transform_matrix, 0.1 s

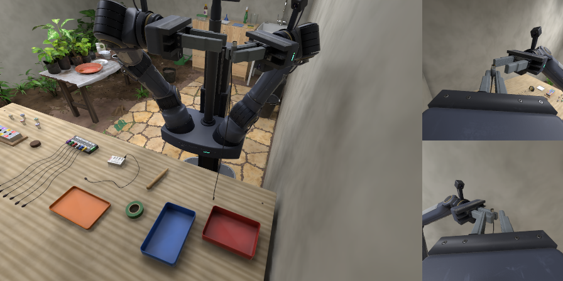R 501 150 1403, -2 100 0, 100 2 0, 30. L 495 185 1384, 78 -62 0, -62 -78 0, 10. Camera 894 246 1515, -73 -17 -67, -29 96 7
right matrix: 0.002 1.000 -0.015 0.501 0.005 0.015 1.000 0.150 1.000 -0.002 -0.005 1.403; gripper: 0.030
left matrix: 0.001 -0.620 0.784 0.495 0.003 -0.784 -0.620 0.185 1.000 0.003 0.001 1.384; gripper: 0.010

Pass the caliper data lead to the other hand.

right matrix: 0.009 1.000 0.002 0.502 0.082 -0.003 0.997 0.120 0.997 -0.009 -0.082 1.394
left matrix: 0.030 -0.596 0.802 0.498 -0.019 -0.803 -0.596 0.185 0.999 0.003 -0.035 1.384; gripper: 0.000
